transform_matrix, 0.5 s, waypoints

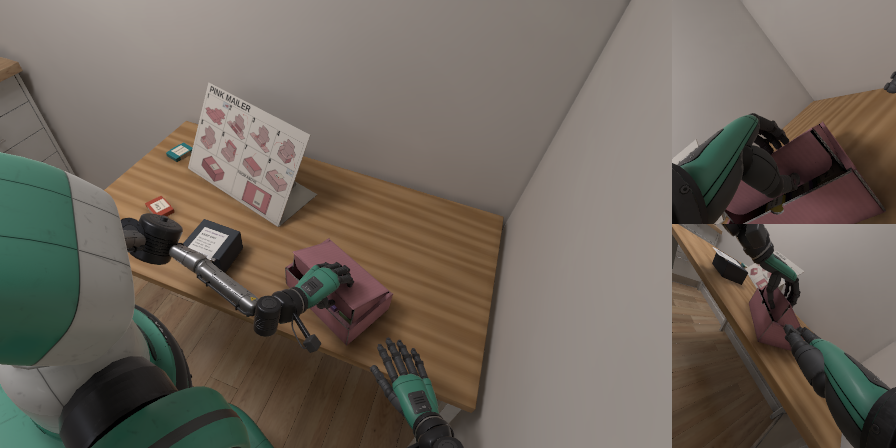R 406 -280 74, 17 30 -94, 49 80 34, 29, tips 55 104 74, 27 143 97, 4 153 102, -17 145 97, -40 123 85. L 479 -41 118, 57 -1 -82, -82 0 -57, 46, tips 15 -14 124, 21 -74 125, 4 -75 125, -13 -74 121, -28 -71 109. Base. Camera 73 -373 937, 50 45 -74, 71 -70 6
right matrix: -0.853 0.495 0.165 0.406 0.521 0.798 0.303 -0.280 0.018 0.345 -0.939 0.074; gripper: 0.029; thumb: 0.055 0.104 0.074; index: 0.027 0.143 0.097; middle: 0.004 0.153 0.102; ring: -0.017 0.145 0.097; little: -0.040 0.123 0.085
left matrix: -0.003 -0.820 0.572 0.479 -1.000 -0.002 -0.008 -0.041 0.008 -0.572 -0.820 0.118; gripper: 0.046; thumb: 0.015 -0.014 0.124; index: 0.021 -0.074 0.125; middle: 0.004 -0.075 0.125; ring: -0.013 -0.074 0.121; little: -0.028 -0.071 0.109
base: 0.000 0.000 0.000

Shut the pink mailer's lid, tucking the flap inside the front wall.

right matrix: -0.859 0.485 0.164 0.407 0.511 0.803 0.307 -0.280 0.017 0.348 -0.937 0.074; ring: -0.017 0.144 0.098
left matrix: 0.001 -0.968 0.251 0.460 -1.000 -0.002 -0.005 -0.043 0.005 -0.251 -0.968 0.100; gripper: 0.052; thumb: 0.015 -0.010 0.124; index: 0.021 -0.077 0.126; middle: 0.004 -0.079 0.125; ring: -0.013 -0.077 0.121; little: -0.028 -0.075 0.109
